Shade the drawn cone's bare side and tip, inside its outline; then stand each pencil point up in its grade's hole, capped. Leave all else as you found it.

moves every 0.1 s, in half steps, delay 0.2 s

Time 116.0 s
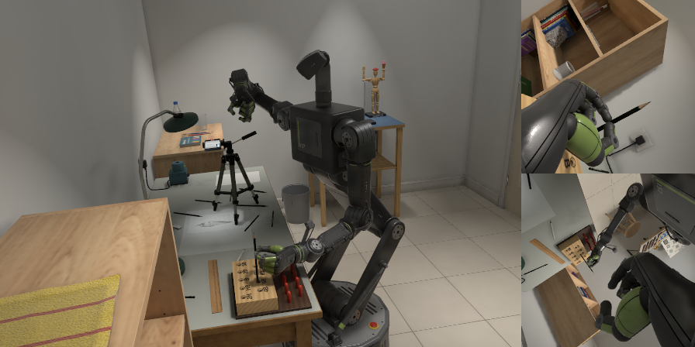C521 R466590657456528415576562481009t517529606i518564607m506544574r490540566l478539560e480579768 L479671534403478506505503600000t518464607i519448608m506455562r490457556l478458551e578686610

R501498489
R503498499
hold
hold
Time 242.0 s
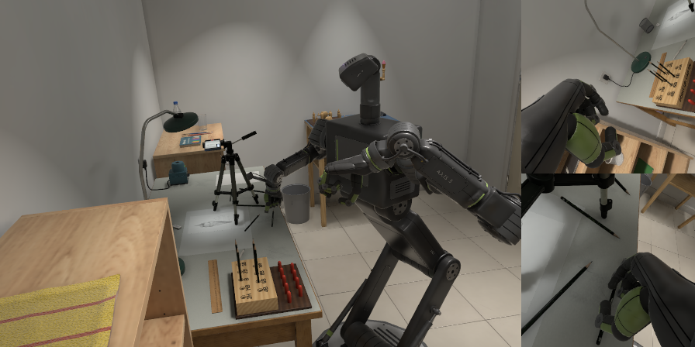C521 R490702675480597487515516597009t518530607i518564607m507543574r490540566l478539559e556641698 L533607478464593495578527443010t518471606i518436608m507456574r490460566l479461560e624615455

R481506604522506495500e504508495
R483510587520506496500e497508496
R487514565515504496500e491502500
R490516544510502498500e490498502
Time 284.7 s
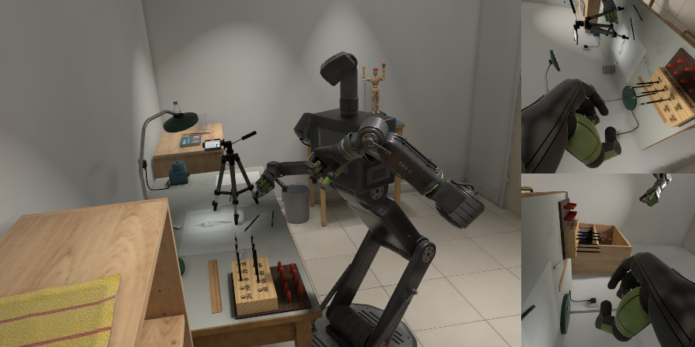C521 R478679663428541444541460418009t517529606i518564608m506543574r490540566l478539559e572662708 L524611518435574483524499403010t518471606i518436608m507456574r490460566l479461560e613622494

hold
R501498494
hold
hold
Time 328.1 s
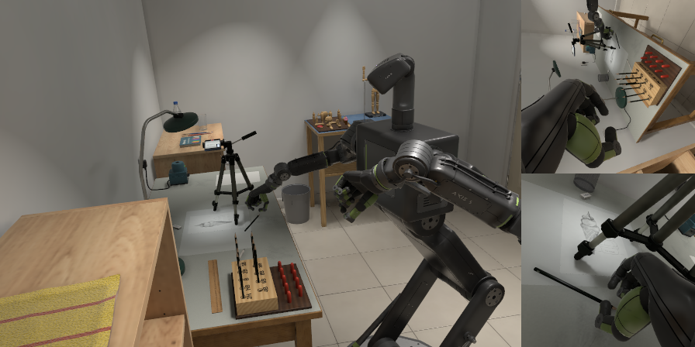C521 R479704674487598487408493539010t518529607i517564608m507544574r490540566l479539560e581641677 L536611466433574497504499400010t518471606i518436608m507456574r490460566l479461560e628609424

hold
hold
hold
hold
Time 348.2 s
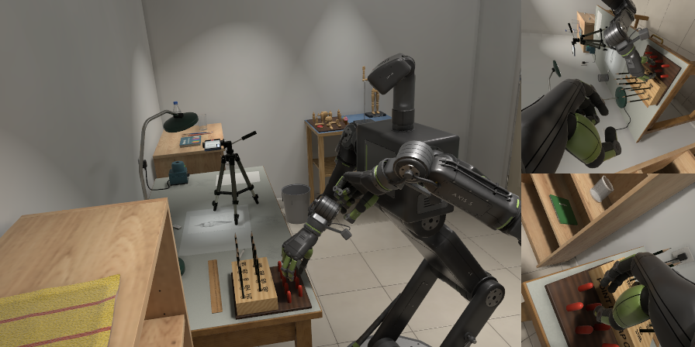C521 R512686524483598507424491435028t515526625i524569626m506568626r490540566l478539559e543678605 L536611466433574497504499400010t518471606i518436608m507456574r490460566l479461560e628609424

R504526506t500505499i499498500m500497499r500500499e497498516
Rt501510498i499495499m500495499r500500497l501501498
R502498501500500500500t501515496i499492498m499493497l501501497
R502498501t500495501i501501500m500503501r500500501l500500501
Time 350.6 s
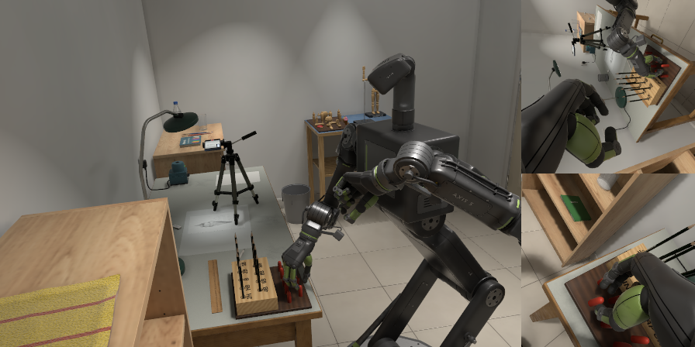C521 R514696524499600500420500440023t515527624i524566625m506566625r490540566l479539559e547680609 L536611466433574497504499400010t518471606i518436608m507456574r490460566l479461560e628609424

R500512500
hold
R501500503
hold
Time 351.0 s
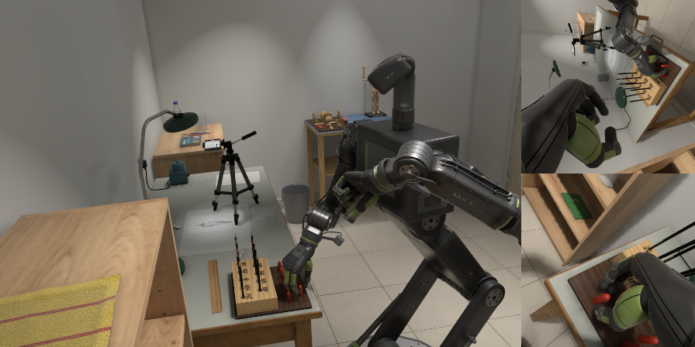C521 R514699524499600500420499440023t515527624i524566625m506566625r490540566l479539559e548680610 L536611466433574497504499400010t518471606i518436608m507456574r490460566l479461560e628609424

Rt500504500i500496500m500495500
hold
Ri500496500m500495500
Rt500503500i500496500m500495500
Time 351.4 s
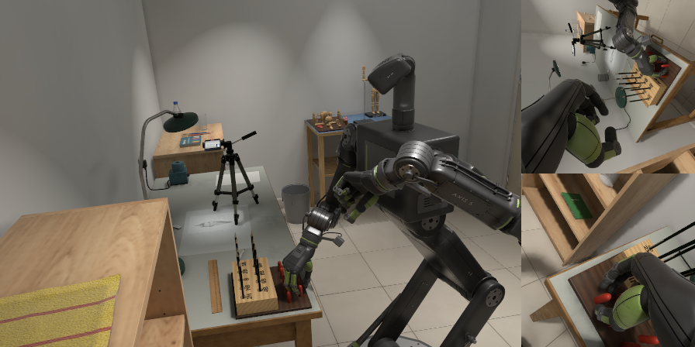C521 R514699524499600500420499440020t515529624i524564625m506564625r490540566l479539559e549680610 L536611466433574497504499400010t518471606i518436608m507456574r490460566l479461560e628609424

Ri500496500m500495500
Rt500503500i500496500m500495500
Rt499503500i500495500m500495500
Rt499503500i500495500m500495500
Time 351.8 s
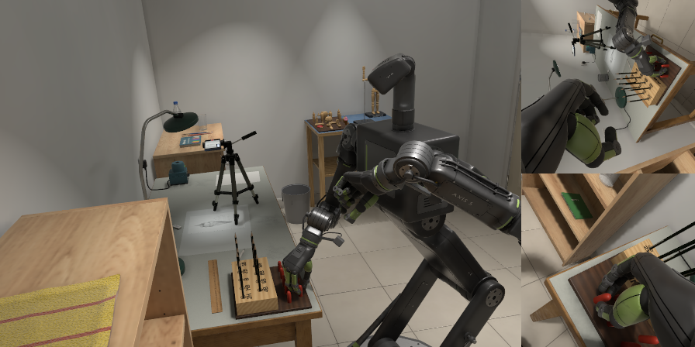C521 R514699524499600500420499440011t516533624i524560625m506558625r490540566l479539559e549680610 L536611466433574497504499400010t518471606i518436608m507456574r490460566l479461560e628609424

Rt499498500i500495500m500500499
Rt500498500i500495500
Rt500506498i499498499m500496498
Rt501513497i498497498m499492498r500500497l500500498
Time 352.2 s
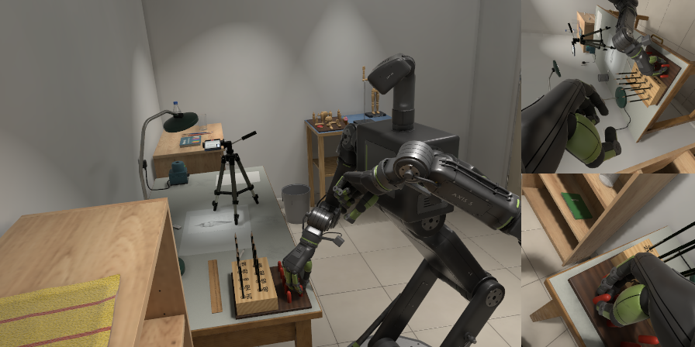C521 R514699524499600500420499440007t515532624i524554626m506555626r490540566l479539559e549680610 L536611466433574497504499400010t518471606i518436608m507456574r490460566l479461560e628609424

Ri498497498
Ri499495498r500500497l501500497
Rm500494497r500500497
Rr500500497l501501498
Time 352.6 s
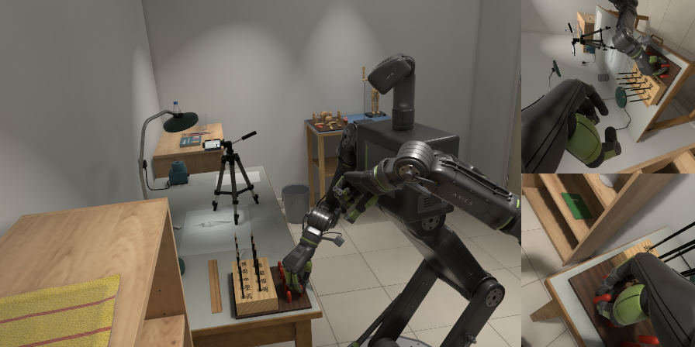C521 R514699524499600500420499440004t515535624i523554625m506554626r490540563l479539558e549680610 L536611466433574497504499400010t518471606i518436608m507456574r490460566l479461560e628609424

Rr500500497l500500498
hold
Rt499510497r500501497l500500498
R501496503
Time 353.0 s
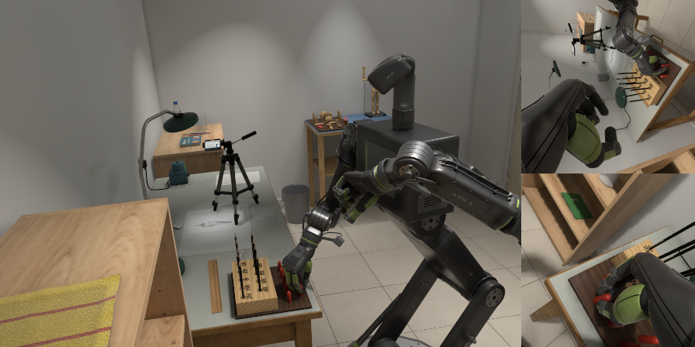C521 R514699524499600500420499440004t516535624i524554625m506554626r490540560l479540555e549680610 L536611466433574497504499400010t518471606i518436608m507456574r490460566l479461560e628609424

R501488503
R500480500m499493496r500501498l500501498
R500472500
R499466502
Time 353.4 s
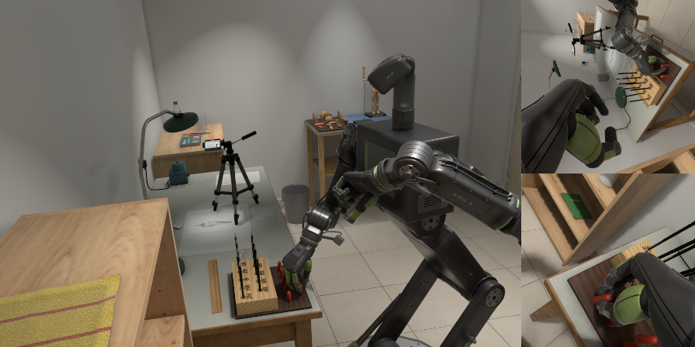C521 R514698524499600500420499440004t515535624i524554625m506554626r490541558l479540553e548680610 L536611466433574497504499400010t518471606i518436608m507456574r490460566l479461560e628609424

R499458502i499496498r499501499l500501499e473490487
R497446501e450478489
R489432499498500499500e430464489
R475416497495496497500e428458483
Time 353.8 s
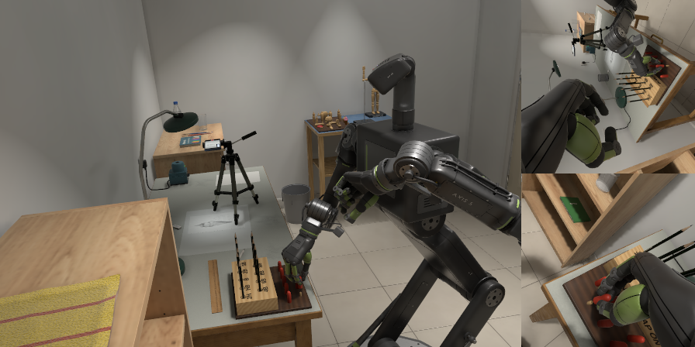C521 R514688524499600500420499440004t515535624i524553625m505553625r490542556l478542551e542678607 L536611466433574497504499400010t518471606i518436608m507456574r490460566l479461560e628609424

R457402493492492498500e425448481
R442398492490488497500e419438488
R428402497490488497500e429440490
R421408508
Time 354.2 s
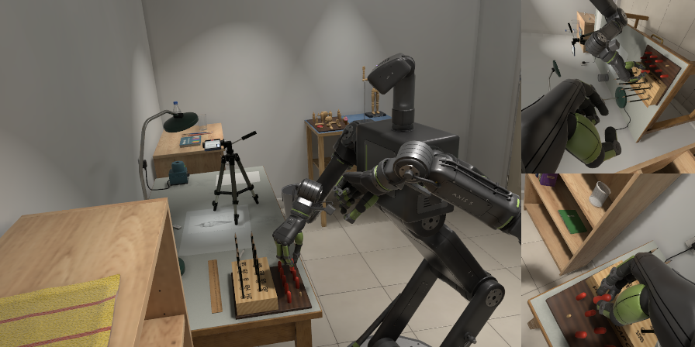C521 R506669522500600494424497435004t515535624i524553625m505553625r490542556l478542551e525666604 L536611466433574497504499400010t518471606i518436608m507456574r490460566l479461560e628609424

R416416522500500500500
R411430533506508501500t499511496m500493496r500501500
R403446535510514498500t499513496m500492496
R405468536509514500500t499511496
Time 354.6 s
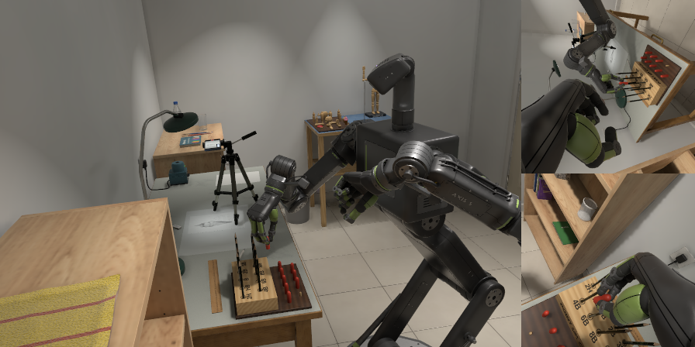C521 R487651526501600495424497435003t515535624i524553625m505553625r490542556l478542551e513654603 L536611466433574497504499400010t518471606i518436608m507456574r490460566l479461560e628609424

R417492540505510503500m500493497
R438514537t499512496m500492496
R465530526t499513495i498495498m500491495
R486528515t499512497i499496499m500492496
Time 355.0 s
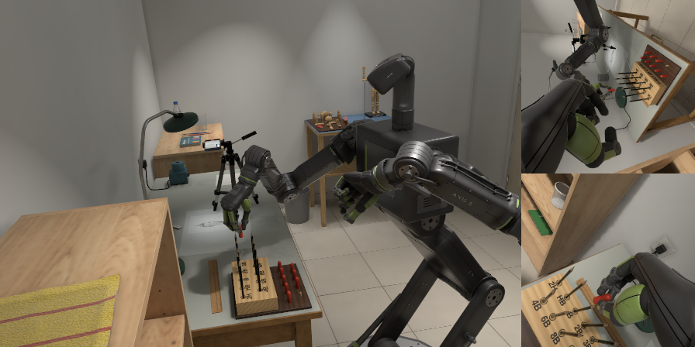C521 R469649534501600500420501440003t515535624i524553625m506554625r490543556l478542551e509648606 L536611466433574497504499400010t518471606i518436608m507456574r490460566l479461560e628609424

R497512507t498509497i499497499m500493496
R499502502
hold
Rt499510497i499498499
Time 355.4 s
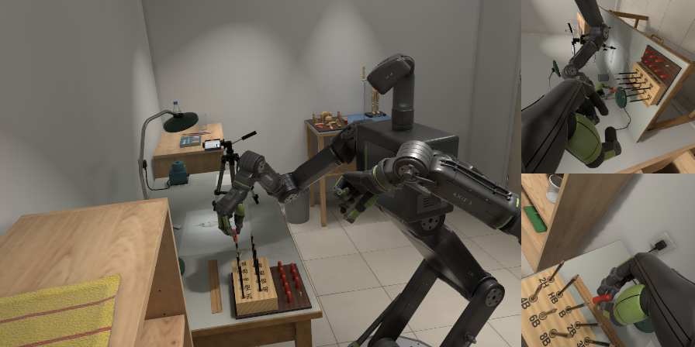C521 R467653535501600500420500440004t514534624i524554625m507554625r490543556l478542551e510649608 L536611466433574497504499400010t518471606i518436608m507456574r490460566l479461560e628609424

R503500504
R503506504
R503508504
R501508503
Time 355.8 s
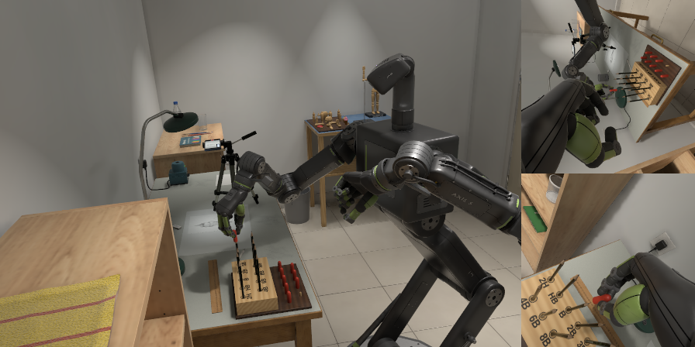C521 R467654535501600500420500440005t514534624i523554625m507554625r490543556l478542551e510649608 L536611466433574497504499400010t518471606i518436608m507456574r490460566l479461560e628609424

R502508501
R504510502
R503510504
R503510504
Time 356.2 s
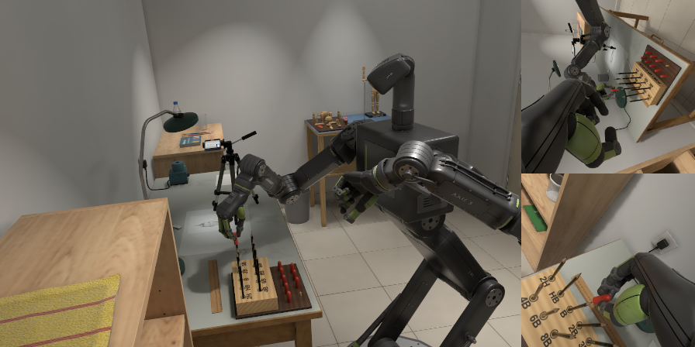C521 R467656535501600500420500440005t514534624i523554625m507554625r490543556l478542551e511651608 L536611466433574497504499400010t518471606i518436608m507456574r490460566l479461560e628609424

R501510503
R501510503t501510497m499491496
R501510503
R502508501
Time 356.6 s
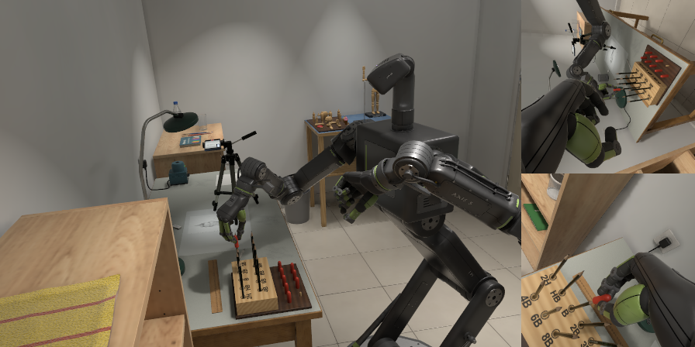C521 R467659535501600500420500440005t514534624i523554625m507554625r490543556l478542551e512652609 L536611466433574497504499400010t518471606i518436608m507456574r490460566l479461560e628609424

R502508501
R501510503
R501510503
R501510503
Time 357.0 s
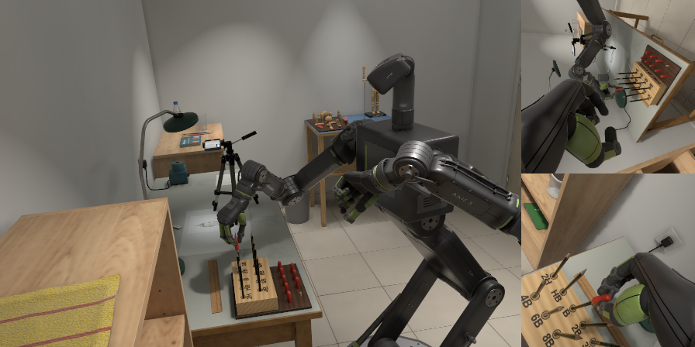C521 R467661535501600500420500440005t515534624i523554625m507554625r490543556l478542551e513653610 L536611466433574497504499400010t518471606i518436608m507456574r490460566l479461560e628609424

R501510503
R501510503
R503508504
R503508504
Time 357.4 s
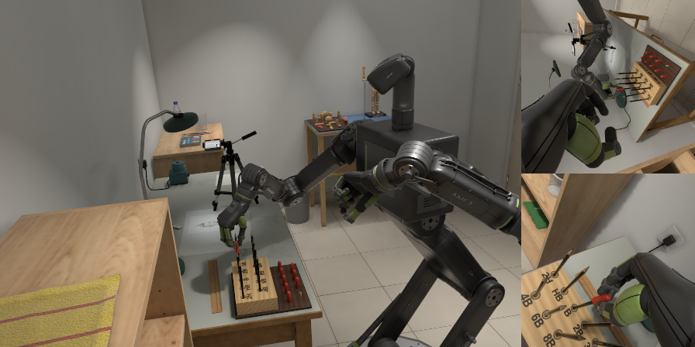C521 R467664535501600500420500440005t515534624i523554625m507554625r490543556l478542551e514654610 L536611466433574497504499400010t518471606i518436608m507456574r490460566l479461560e628609424

R501510503
R501508503
R501506503
hold
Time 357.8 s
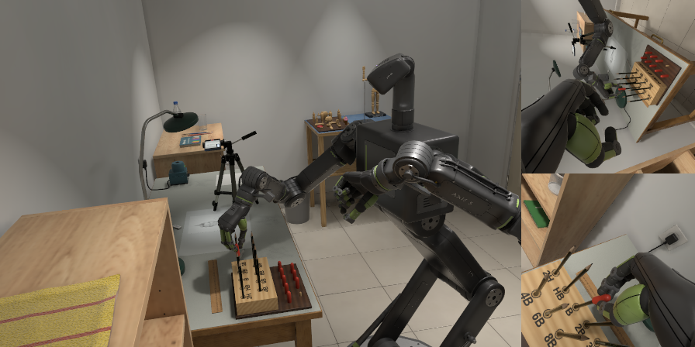C521 R467666535501600500420500440005t515534624i523554625m507554625r490543556l478542551e515656611 L536611466433574497504499400010t518471606i518436608m507456574r490460566l479461560e628609424

R501502503502500501500
R501504503
R501498503500500500500
Rt499513496m498491495
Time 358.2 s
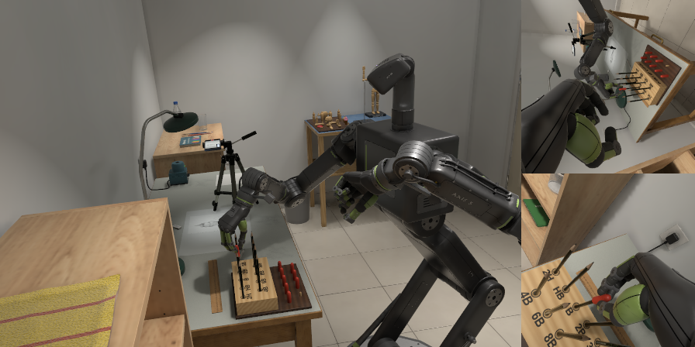C521 R467667535500600500420500440004t515534624i523554625m507553625r490543556l478542551e515656611 L536611466433574497504499400010t518471606i518436608m507456574r490460566l479461560e628609424

hold
hold
Rt499512496
hold
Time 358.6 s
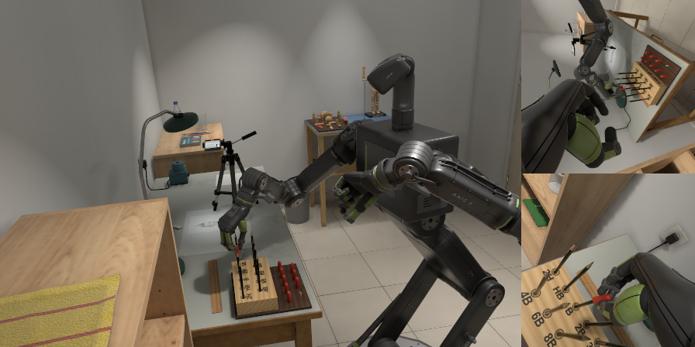C521 R467667535500600500420500440004t515535624i523554625m506553625r490543556l478542551e515656611 L536611466433574497504499400010t518471606i518436608m507456574r490460566l479461560e628609424

Rt499511496
Rt499505499i500498500m500496498
Rt500499500i500501500m500501500
R502498501t500498500i500502500m500502500
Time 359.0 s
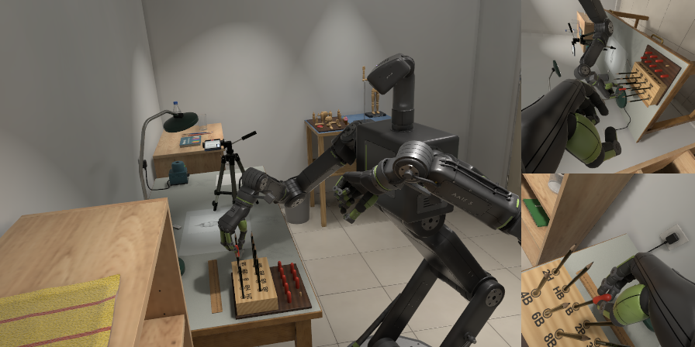C521 R467667535500600500420500440004t515535624i523554625m506553625r490543556l478542551e515656611 L536611466433574497504499400010t518471606i518436608m507456574r490460566l479461560e628609424

Rt500496500i500505500m500504500
Rt500492500i501511500m500512500r500499502l500499502
R501498503i500510500m500512500r500499504l500499503
Rt500497500m500508500r500497505l501498506
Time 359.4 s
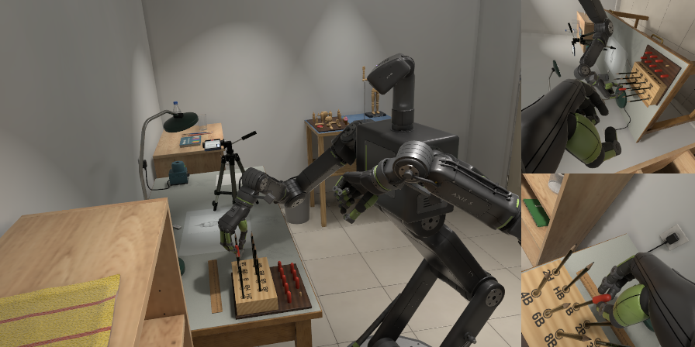C521 R467667535500600500420500440011t515531624i524558625m506557625r490543556l478542551e515656611 L536611466433574497504499400010t518471606i518436608m507456574r490460566l479461560e628609424

Rm500502500r500499506l501499504
R501492503r500500504l500500503
R501482503r500500504l500500502
R502472501r500500502
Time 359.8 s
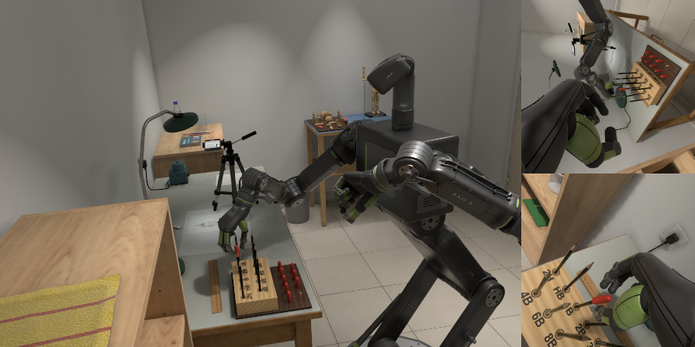C521 R467667535500600500420500440025t515527624i524566625m506567625r490541563l478540557e515656611 L536611466433574497504499400010t518471606i518436608m507456574r490460566l479461560e628609424

R502464501r500500502
R512460503497492501500r500500501l501500501
R526456506494478504500m501500500
R547462509490462506500
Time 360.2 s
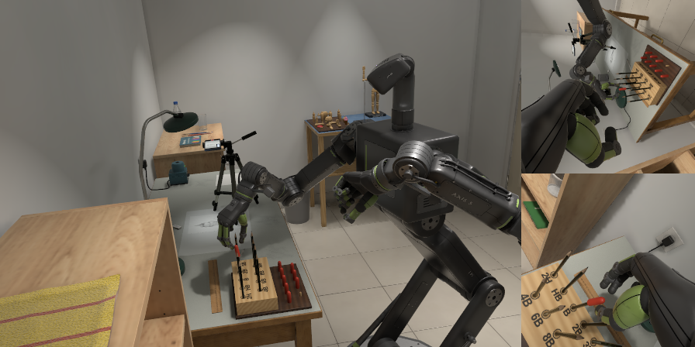C521 R468660535500600499421500439025t515527624i524567625m506567625r490540565l478540558e513653610 L536611466433574497504499400010t518471606i518436608m507456574r490460566l479461560e628609424

R563474512487446509500l500499501
R574484513489438508500
R579490511497436505500
R581514503505434503500
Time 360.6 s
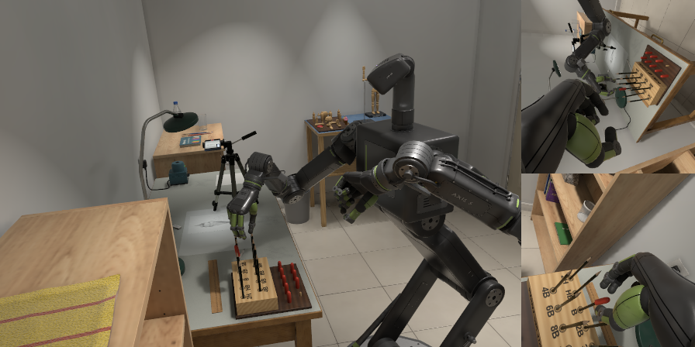C521 R478654537495600492444491418025t515527624i524567625m507567625r490540566l479539559e514654616 L536611466433574497504499400010t518471606i518436608m507456574r490460566l479461560e628609424

R578544495511434501500
R572570493513434500500
R566586492512434499500
R558588495508436497500
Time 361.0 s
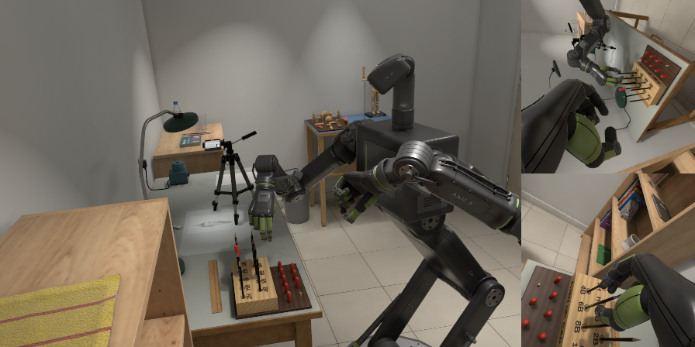C521 R495660537496600495489494401025t515527624i524567625m507567625r490540566l478539560e517656621 L536611466433574497504499400010t518471606i518436608m507456574r490460566l479461560e628609424

R552582498504436495500
R547574500503440495500
R539570503502446496500
R529564505502460496500
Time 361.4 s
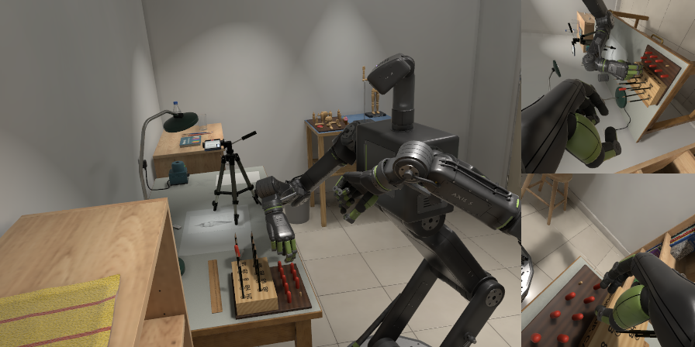C521 R508681535499600499542500409025t515527624i524567625m507567625r490540566l478539560e521661621 L536611466433574497504499400010t518471606i518436608m507456574r490460566l479461560e628609424

R518554504501476498500
R507534503500490500500
R503514504
hold
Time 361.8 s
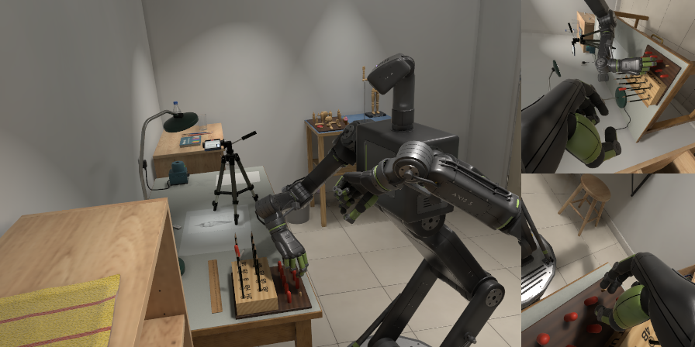C521 R513692535500600500560500420025t515527624i524567625m507567625r490540566l478539560e523663620 L536611466433574497504499400010t518471606i518436608m507456574r490460566l479461560e628609424

hold
hold
R501506503
R503514504
R505520504
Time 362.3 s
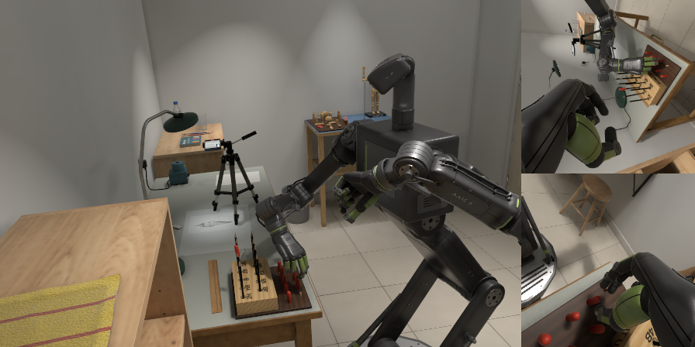C521 R513693535500600500560500420025t515527624i524567625m507567625r490540566l478539560e523663620 L536611466433574497504499400010t518471606i518436608m507456574r490460566l479461560e628609424

R503520504
R501516503
R501512503
hold
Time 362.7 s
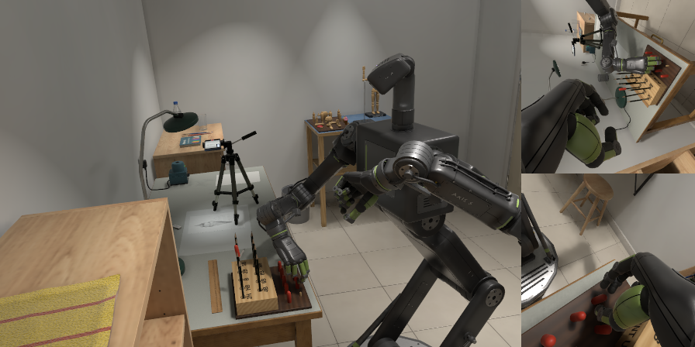C521 R513698536500600500560500420025t515527624i524567625m507567625r490540566l478539560e525665621 L536611466433574497504499400010t518471606i518436608m507456574r490460566l479461560e628609424

hold
Rt500505500i500496500m500495500
hold
Ri500496500m500495500
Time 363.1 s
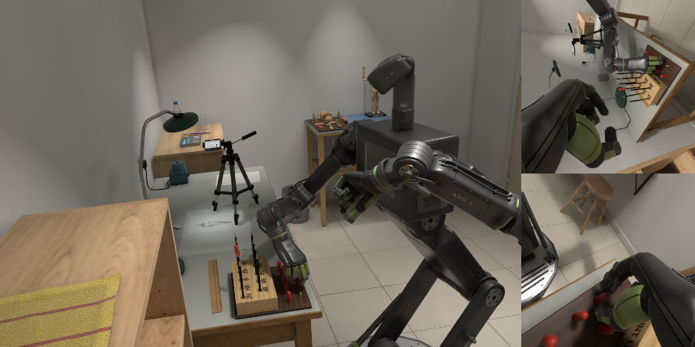C521 R513699536500600500560500420023t515528624i524566625m507566625r490540566l478539560e525665621 L536611466433574497504499400010t518471606i518436608m507456574r490460566l479461560e628609424

Rt500504500i500496500m500495500
Rt500504500i500496500m500495500
Rt500504500i500496500m500495500
Rt500504500i500496500m500495500
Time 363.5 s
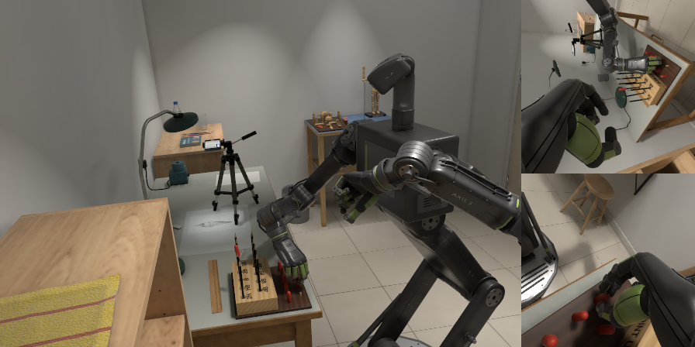C521 R513699536500600500560500420011t515533624i524560625m507559625r490540566l478539560e525665621 L536611466433574497504499400010t518471606i518436608m507456574r490460566l479461560e628609424

Rt500500501i500496500m500499500
Rt500499500i500496500
Ri500495500
Rt500503499i500498500m499499499
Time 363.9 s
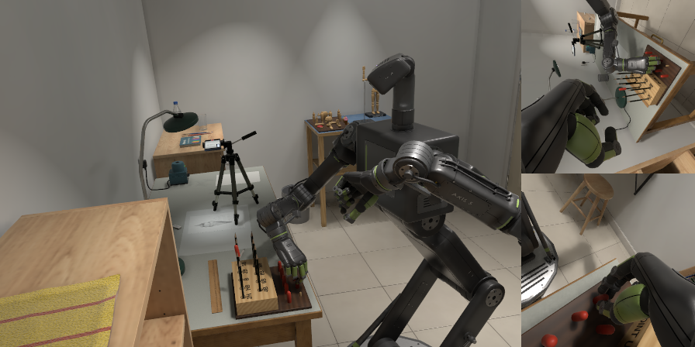C521 R513699536500600500560500420007t515534625i524556625m507557626r490540566l478539560e525665621 L536611466433574497504499400010t518471606i518436608m507456574r490460566l479461560e628609424

Rt501510498i499498499m499496499l500500499
Rt501515496i499497498m499494498r500500497l501500497
Ri499495498
Ri499494498m500493497r500500497l501501497
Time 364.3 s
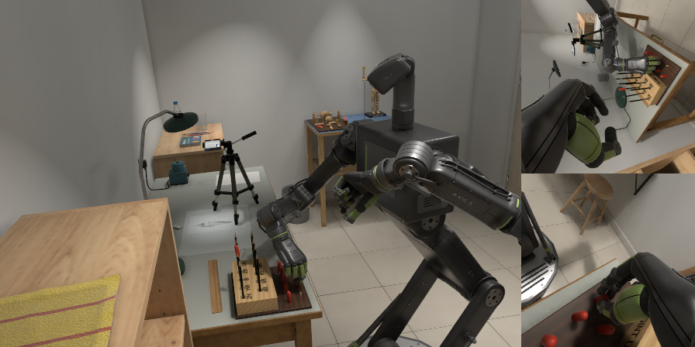C521 R513699536500600500560500420004t515537624i524555626m506556626r490540565l479539559e525665621 L536611466433574497504499400010t518471606i518436608m507456574r490460566l479461560e628609424

Rt501510497r500500497l501501497
hold
Rr500500497l500500498
hold
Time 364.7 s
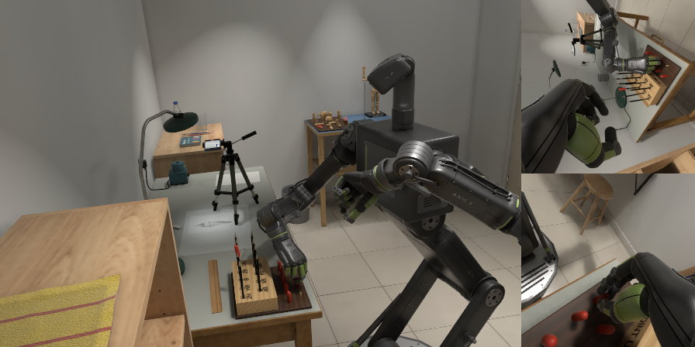C521 R513699536500600500560500420003t515537624i524555626m506556626r490540561l479540555e525665621 L536611466433574497504499400010t518471606i518436608m507456574r490460566l479461560e628609424

Rr500501497l500500498
R501492503
R499484502
R499476502r500501498l500501499
R502470501
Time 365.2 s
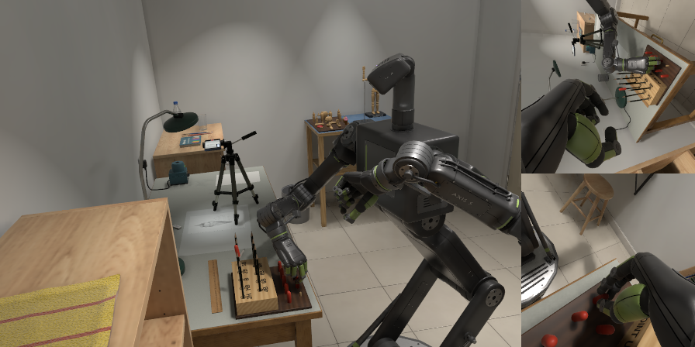C521 R513698536500600500560500420003t515537625i524555626m506555626r490541558l479540553e525665621 L536611466433574497504499400010t518471606i518436608m507456574r490460566l479461560e628609424

R502462501
R499452502t500511497r499501499l500501499
R493438505500498500500
R481426511503494499500
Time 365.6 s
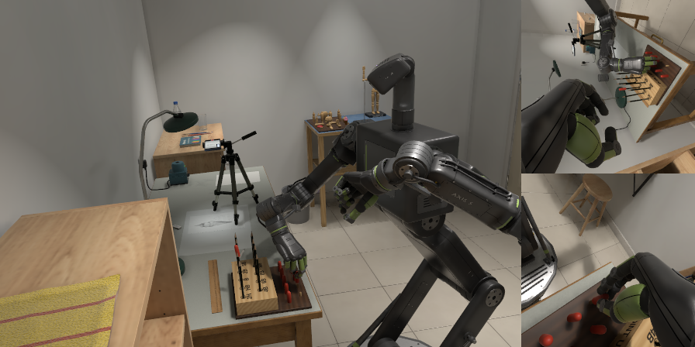C521 R513691536500600500560500420003t515537625i524555625m506555626r490542556l478541552e522662620 L536611466433574497504499400010t518471606i518436608m507456574r490460566l479461560e628609424

R462414519507490499500
R444406529511488501500e444434482
R433404534512486499500e434402499
R428408539512486497500i498494497r500501500e433378510
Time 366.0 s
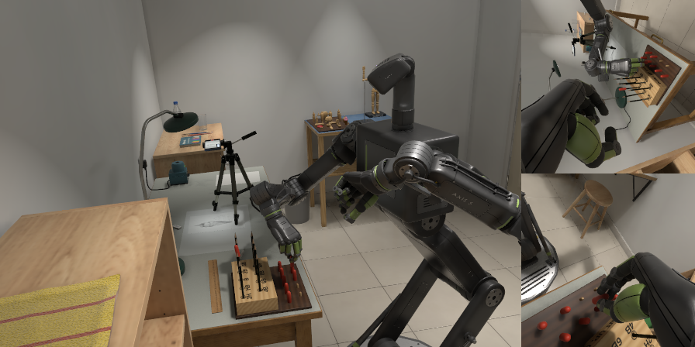C521 R507674539500600504564503423003t515537625i524555625m506555626r490542556l478542551e513652617 L536611466433574497504499400010t518471606i518436608m507456574r490460566l479461560e628609424

R425410540511490496500t500511496i498493497e446380510
R424412539506496496500i498494498e462392506
R414430541500498500500e475408506
R404452543494500504500e487432505
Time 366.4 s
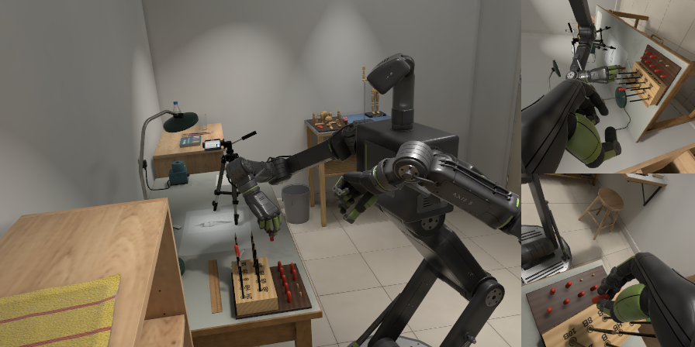C521 R491655547501599513571508430003t515537625i524555625m506555626r490543556l478542551e501627619 L536611466433574497504499400010t518471606i518436608m507456574r490460566l479461560e628609424

R409478543485512504500e496466513
R421498540481522502500
R446520529484522501500t501513496i499493497m500493496
R473532516490514502500t501515495i499492497m499492496
